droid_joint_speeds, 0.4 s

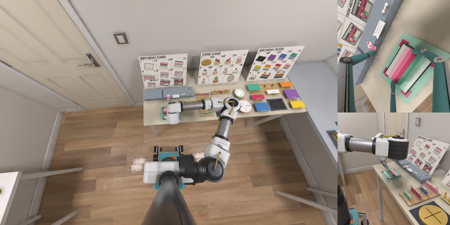R joints 91 33 -94 127 -132 87 92, 510 -26 44, 57 4 -82, -82 -6 -58, 126, tips 0 -66 200, 62 33 200, -63 34 199. Torso joints 285. Base. Camera 112 -7 984, 36 0 -93, -2 -100 0

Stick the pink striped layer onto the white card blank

[-0.01, 0.01, -0.01, -0.01, -0.02, -0.02, -0.01, 0.36, 0.000, 0.000, 0.000, 0.000, 0.000, 0.000, 0.000, 0.000, 0.000, 0.000, 0.000, 0.000, 0.000]
